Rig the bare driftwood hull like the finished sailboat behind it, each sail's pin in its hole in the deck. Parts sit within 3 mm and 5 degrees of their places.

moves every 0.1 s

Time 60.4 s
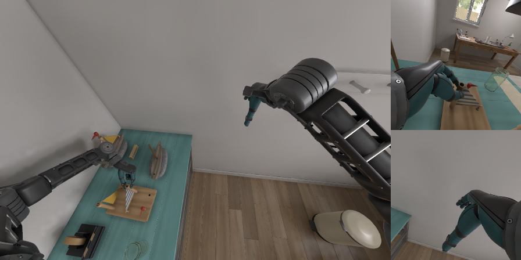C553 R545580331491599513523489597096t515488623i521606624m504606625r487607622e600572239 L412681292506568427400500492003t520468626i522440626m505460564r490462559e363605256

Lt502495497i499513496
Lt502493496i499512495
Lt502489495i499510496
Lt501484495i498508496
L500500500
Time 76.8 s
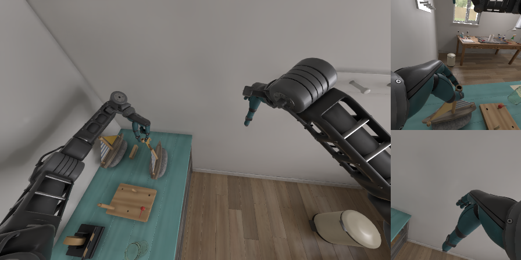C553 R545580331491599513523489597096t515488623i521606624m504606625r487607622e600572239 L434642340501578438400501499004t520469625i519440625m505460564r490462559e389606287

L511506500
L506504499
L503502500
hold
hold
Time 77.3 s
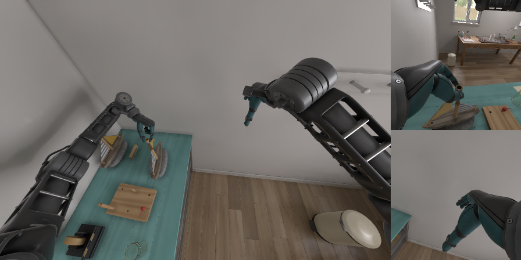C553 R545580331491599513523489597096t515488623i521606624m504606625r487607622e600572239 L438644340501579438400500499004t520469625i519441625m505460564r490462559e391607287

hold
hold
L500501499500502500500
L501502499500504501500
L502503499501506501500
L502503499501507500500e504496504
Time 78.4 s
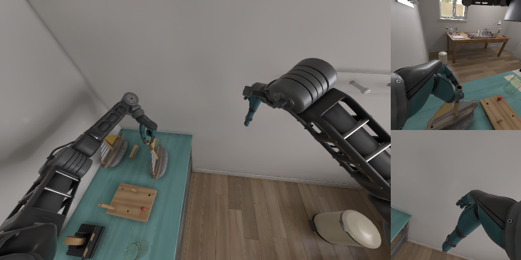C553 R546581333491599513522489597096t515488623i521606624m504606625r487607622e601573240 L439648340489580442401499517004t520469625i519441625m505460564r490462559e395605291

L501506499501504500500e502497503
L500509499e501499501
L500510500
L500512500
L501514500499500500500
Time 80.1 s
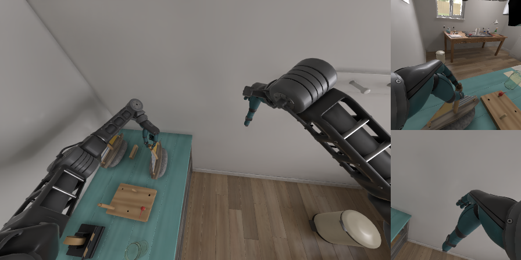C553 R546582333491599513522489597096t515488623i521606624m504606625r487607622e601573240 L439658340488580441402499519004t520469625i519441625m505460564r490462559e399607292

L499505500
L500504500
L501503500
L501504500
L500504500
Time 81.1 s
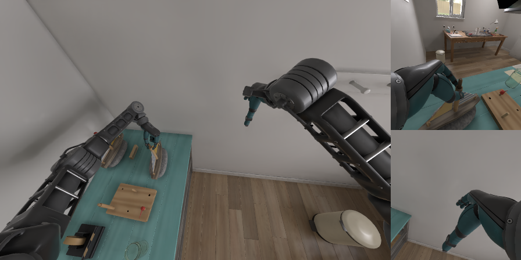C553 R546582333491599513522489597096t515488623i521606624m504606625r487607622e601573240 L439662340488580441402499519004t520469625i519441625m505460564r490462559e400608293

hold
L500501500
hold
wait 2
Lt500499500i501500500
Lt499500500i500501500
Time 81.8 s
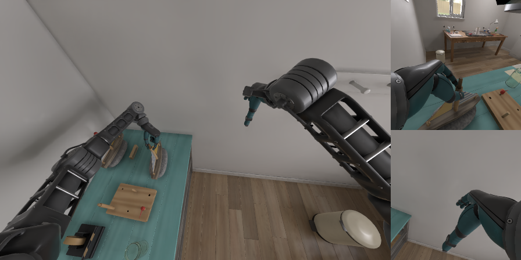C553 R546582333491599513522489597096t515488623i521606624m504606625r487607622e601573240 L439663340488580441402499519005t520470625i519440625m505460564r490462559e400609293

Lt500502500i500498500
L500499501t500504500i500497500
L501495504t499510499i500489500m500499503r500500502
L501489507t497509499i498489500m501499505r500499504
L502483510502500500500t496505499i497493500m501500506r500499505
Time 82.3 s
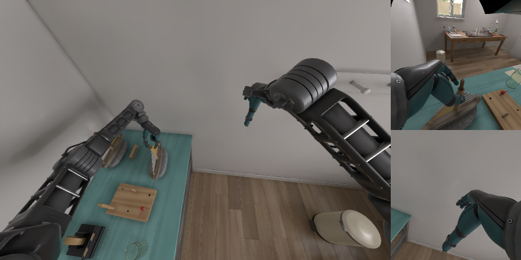C553 R546582333491599513522489597096t515488623i521606624m504606625r487607622e601573240 L439660342488580441402499519020t519479625i518429626m506459567r490462562e402608294

L501479508504499499500i496498500m501499506r500498504
L498474498508498499500t498499500m500498505r500499503
L494469486511497498500t499499500m500498504r500499502
L491472473512497498500e443488468
L490482463513497498500t499500500e439481460
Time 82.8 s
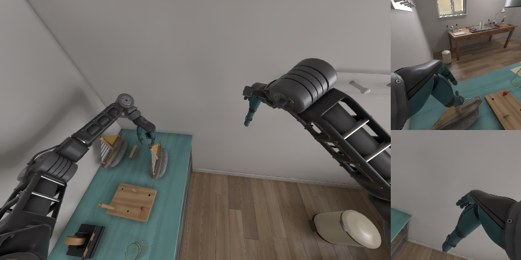C553 R546581333491599513522489597096t515488623i521606624m504606625r487607622e601573240 L437647336492589456401499516021t516478624i515428626m506457574r490460566e385604286

L490493455513496498500m500499501e439471454
L490505450512495498500e444458453
L490515448509495498500
L492524450505495499500
L493531454500494499500
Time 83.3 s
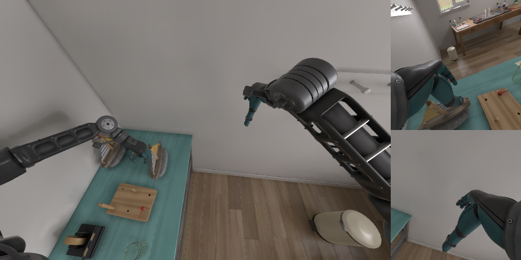C553 R545580331491599513523490597096t515488623i521606624m504606625r487607622e600572239 L432652310496595470400498507021t515478624i515428626m506456574r490460566e359580264

L494537459495493499500
L494541463490494499500
L495544466486494500500
L496546468482495500500
L497548470479495499500
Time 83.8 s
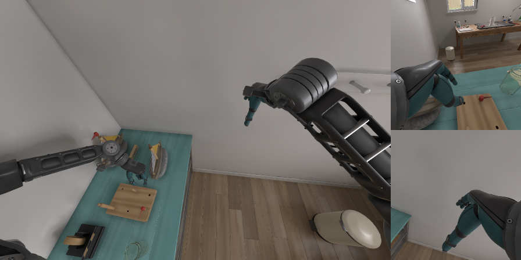C553 R545580331491599513523490597096t515488623i521606624m504606625r487607622e600572239 L429674290501586448400499497021t515478624i515428626m506456574r490460566e358580261

L498549472478495499500
L499547474480496499500
L499541477484498499500
L500528483491499499500
L500517490
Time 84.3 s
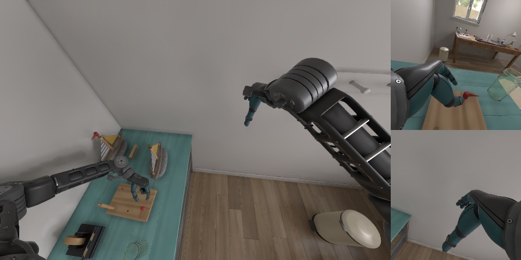C553 R545580331491599513523490597096t515488623i521606624m504606625r487607622e600572239 L429693278506568427400500492021t515478624i515428626m506456574r490460566e363603260

L500508495
L500504498
L500501499
hold
hold
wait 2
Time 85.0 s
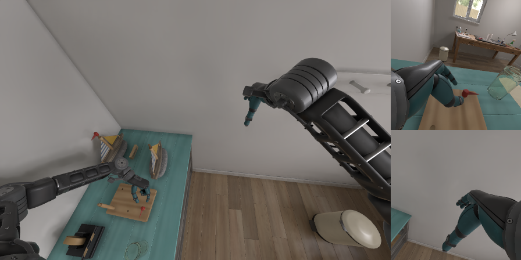C553 R545580331491599513523489597096t515488623i521606624m504606625r487607622e600572239 L429695277506568427400499492021t515478624i515428626m506456574r490460566e364604259

L500504495
L500508490
L501510487499500499500
L501509488
L501508491
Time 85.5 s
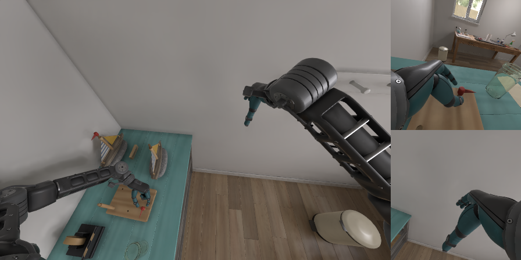C553 R545580331491599513523490597096t515488623i521606624m504606625r487607622e600572239 L429698272506568427400500492021t515478624i515428626m506456574r490460566e364605258

L501506492
L500504495
L500502497
L500501500
hold
hold
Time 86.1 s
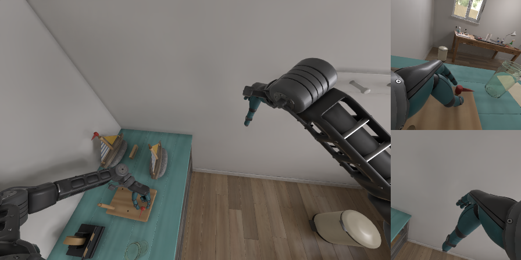C553 R545580331491599513523489597096t515488623i521606624m504606625r487607622e600572239 L429700270506568427400500492021t515478624i515428626m506456574r490460566e364606257

L500500500
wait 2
Lt506488500i505510500m499502492r500502494
hold
Lt505490500i505510500m499502492r500502494
Lm500502495
Lt500498500i501505499
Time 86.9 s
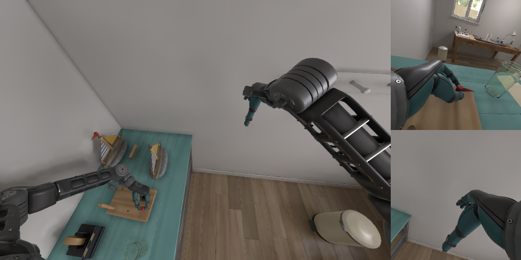C553 R545580331491599513523489597096t515488623i521606624m504606625r487607622e600572239 L429700270506568427400500492005t521468625i521438626m506459565r490462559e364606257

Lt500497500i500507498
Lt500495500i500509498
Lt501493499i500510497
Lt501491498
Lt502490496i499510496
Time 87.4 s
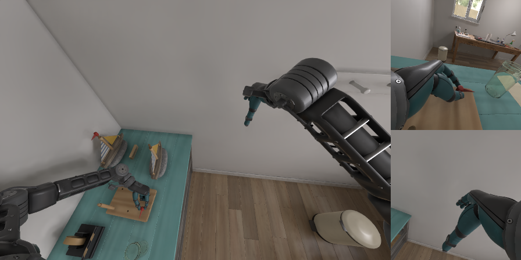C553 R545580331491599513523489597096t515488623i521606624m504606625r487607622e600572239 L429700270506568427400500491004t520469626i522441626m506460563r490462559e364606257

hold
hold
L500491500
L500481501
L499471506e492475507
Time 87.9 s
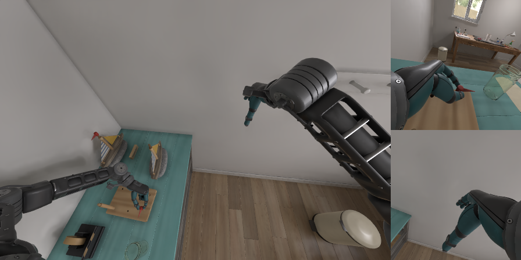C553 R545580331491599513523490597096t515488623i521606624m504606625r487607622e600572239 L429695270506568427400500492004t521469625i522441625m506460563r490462559e362603257

L500463512500499500500e491470507
L500456520500498500500
L499453525500497500500
L500453530500496500500
L500455533500496499500
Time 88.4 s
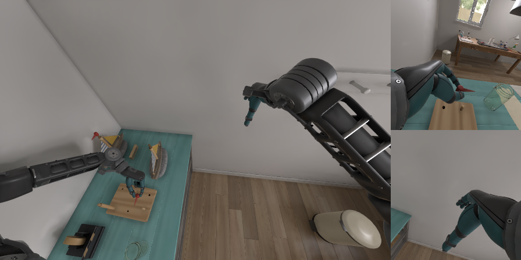C553 R546581333491599513522489597096t515488623i521606624m504606625r487607622e601573240 L430675282509568428401500488003t521469625i522441625m506460563r490462559e359588262

L502457535499496499500
L502458537499495500500
L503461540500495500500
L503464542500495499500
L504468545500496499500
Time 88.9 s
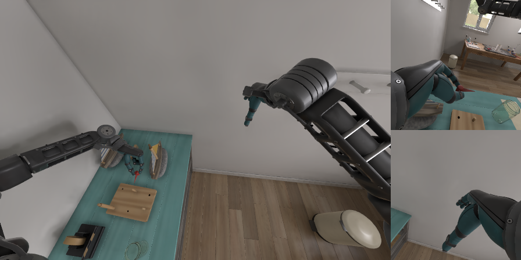C553 R546581333491599513522489597096t515488623i521606624m504606625r487607622e601573240 L432652305516568429402501478004t521469625i522441625m506460563r490462559e360586265

L505472547500496500500
L507478549500496500500
L508483551500497500500
L508490550499498500500e534525531
L508497546500498500500
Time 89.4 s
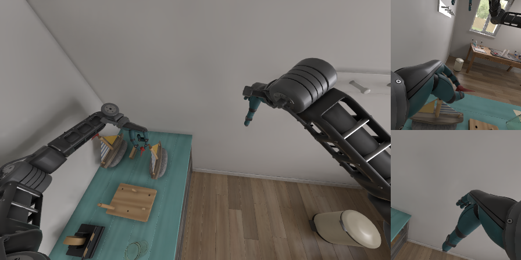C553 R545580331491599513523489597096t515488623i521606624m504606625r487607622e600572239 L435642330520568429404501473003t521469625i522441625m506460563r490462559e372599275

L507502533
L505506520500500500500
L502505510
L501503505
hold
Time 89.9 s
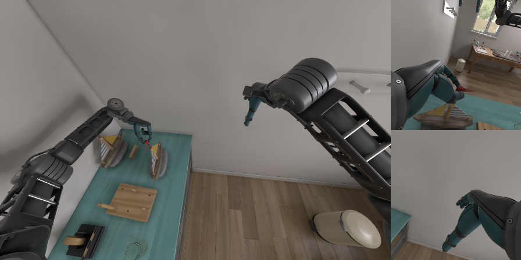C553 R545580331491599513523489597096t515488623i521606624m504606625r487607622e600572239 L437643338521568429404501473003t521469625i522441625m506460563r490462559e382603282

L500501500
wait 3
L501501501500500501500
L501503501500501502500
L501504501499501503500
L501504501499501504500
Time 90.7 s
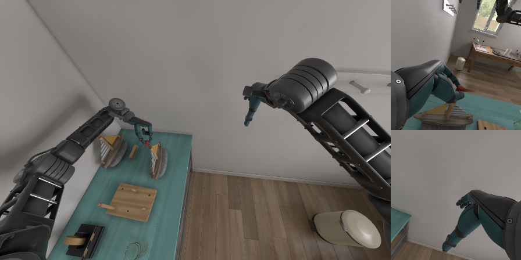C553 R545580331491599513523489597096t515488623i521606624m504606625r487607622e600572239 L437645338518568429404498474003t521469625i522441625m506460563r490462559e383603283

L501504501499501504500
L501505501499501504500
L502505501499501503500
L502505501499501503500
L501504501499501503500
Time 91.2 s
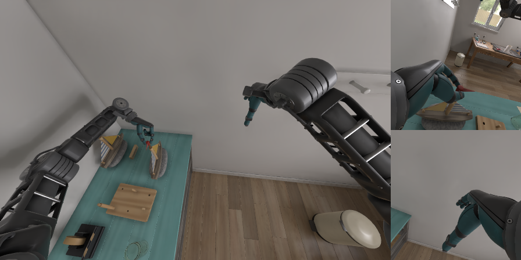C553 R545580331491599513523489597096t515488623i521606624m504606625r487607622e600572239 L438647339512568428403491475003t521469625i522441625m506460563r490462559e385603285

L500504500
L500504500
L500504500
L500504500
L500504500
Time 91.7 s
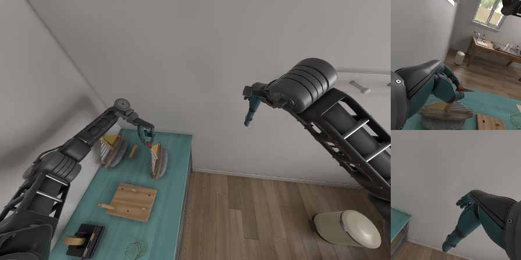C553 R545580331491599513523489597096t515488623i521606624m504606625r487607622e600572239 L438649339511568427404490476003t521469625i522441625m506460563r490462559e386604286

L500504501
L500504501
L500503501
L500502501
hold
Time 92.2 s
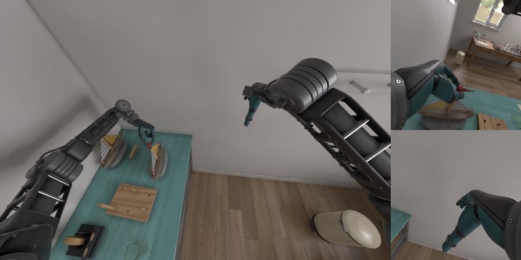C553 R545580331491599513523490597096t515488623i521606624m504606625r487607622e600572239 L438651339511568427403490476003t521469625i522441625m506460563r490462559e387604286

hold
hold
hold
Lt500499500i499500500
Lt501500500i500501500
Lt500502500i500498500
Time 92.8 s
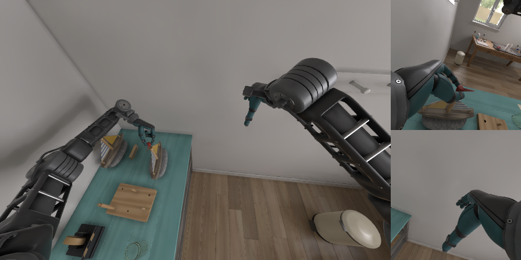C553 R545580331491599513523489597096t515488623i521606624m504606625r487607622e600572239 L438651340511568427403490476005t521470625i521440626m506460563r490462559e388604286

Lt500504500i501497500
Lt498510500i500489500m500499503r500499502
Lt496514499i497484500m500498507r500499504
Lt496510500i496487500m500498507r500499505
Lt496505500i495493500m500498507r500499504
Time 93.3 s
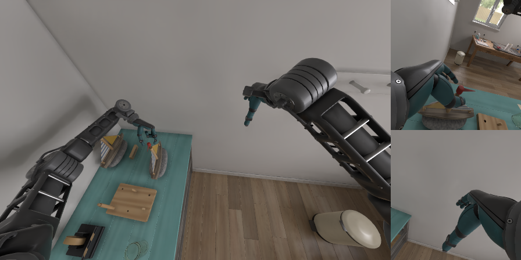C553 R545580331491599513523489597096t515488623i521606624m504606625r487607622e600572239 L438651340511568427404490476027t518483625i519424626m506458570r490461563e387604286

Lt497501500i496498500r500499503
Lm500499503r500499502
hold
hold
L499497503
L499492509
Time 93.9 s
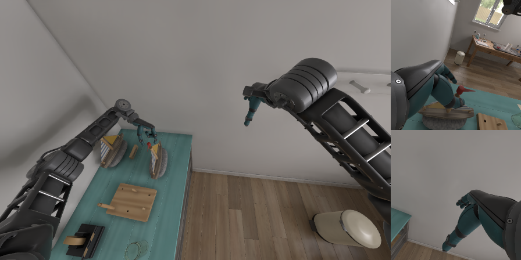C553 R545580331491599513523490597096t515488623i521606624m504606625r487607622e600572239 L437650340511568427404490476028t515483624i515423626m506457574r490460566e388604286

L500485514
L503478516
L510471514
L519464509
L521466504
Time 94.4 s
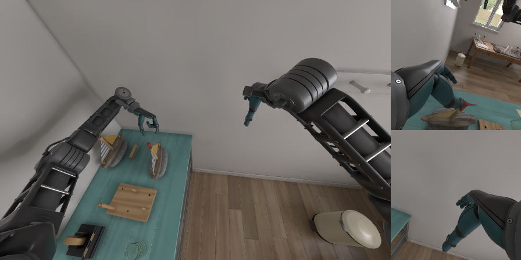C553 R545580331491599513523489597096t515488623i521606624m504606625r487607622e600572239 L443636347511568427404490476028t515483624i515423626m506457574r490460566e393600292

L516476502
L509486502
L505493501
L502497500
L501499500
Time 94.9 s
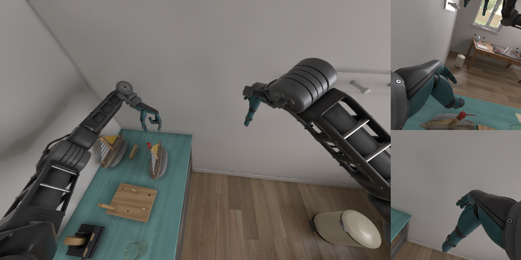C553 R545580331491599513523489597096t515488623i521606624m504606625r487607622e600572239 L446630347511568427404490476028t515483624i515423626m506457574r490460566e395598293

hold
hold
hold
hold
hold
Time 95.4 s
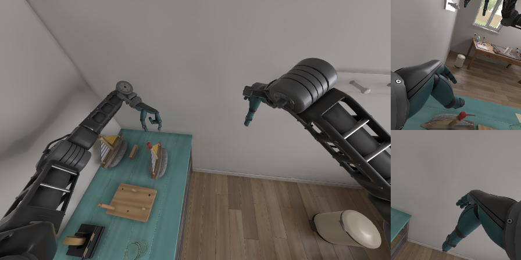C553 R545580331491599513523489597096t515488623i521606624m504606625r487607622e600572239 L446630348511568427404490476028t515483624i515423626m506457574r490460566e395598293

hold
hold
hold
hold
hold
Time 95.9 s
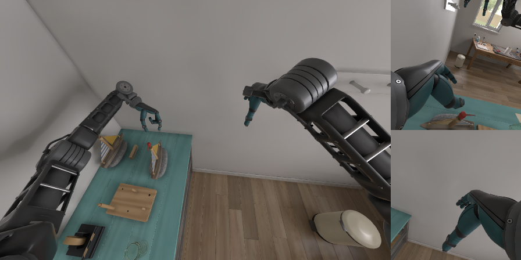C553 R545580331491599513523489597096t515488623i521606624m504606625r487607622e600572239 L446630348511568427404490476028t515483624i515423626m506457574r490460566e395598293

done
